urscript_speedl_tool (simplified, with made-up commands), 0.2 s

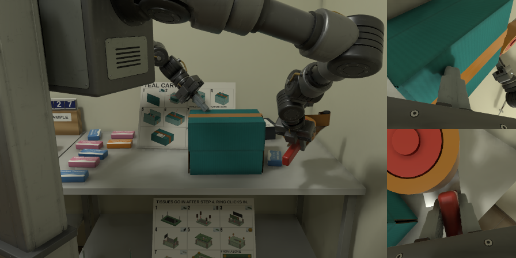R 339 386 1053, 33 78 53, 81 5 -58, 22. L 41 310 1268, 62 69 -37, 59 -72 -36, 0. Base. Camera 517, 0 30 96, 100 1 0

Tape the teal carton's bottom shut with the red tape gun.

right: speedl(in_tool([-0.081, 0.138, 0.134, 0.44, -0.63, -1.12]), a=5)
right: rq_move(255)
left: speedl(in_tool([0.000, 0.000, 0.000, 0.00, 0.00, 0.00]), a=5)
left: rq_move(255)
set_base([0.000, 0.000, 0.00])
